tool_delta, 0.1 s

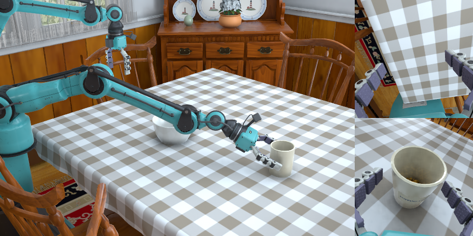R 331 723 1250, 85 44 -28, -31 0 -95, 116. L -273 589 1815, 0 100 0, 67 0 -75, 116. Camera 775, -1 41 91, 100 3 0

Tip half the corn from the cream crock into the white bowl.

R500500506500500500500 L500500500500500500500
